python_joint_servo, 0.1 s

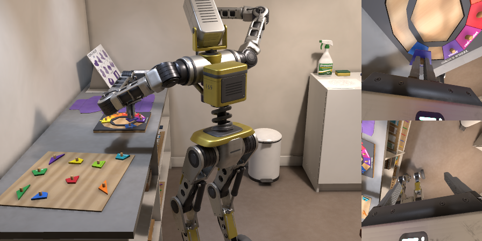R joints -30 133 49 103 -52 91 -138, 394 -249 355, 0 0 -100, 0 -100 0, 110. L joints 49 45 -53 106 -116 102 56, 427 221 76, 0 0 -100, 13 -99 0, 11. Torso joints 415. Base. Camera -1405 1116 794, 78 -51 -35, -56 -83 -3
right.servo_j([-0.522, 2.326, 0.854, 1.795, -0.913, 1.584, -2.413])
right.gripper.move(0.110)
left.servo_j([0.856, 0.785, -0.917, 1.844, -2.018, 1.786, 0.974])
left.gripper.move(0.011)
torso.move(0.415)
base.move(0.000, 0.000, 0.000)

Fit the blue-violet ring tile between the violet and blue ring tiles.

right.servo_j([-0.523, 2.325, 0.853, 1.798, -0.914, 1.581, -2.411])
left.servo_j([0.896, 0.695, -0.971, 1.793, -2.043, 1.784, 1.170])
left.gripper.move(0.000)
torso.move(0.416)
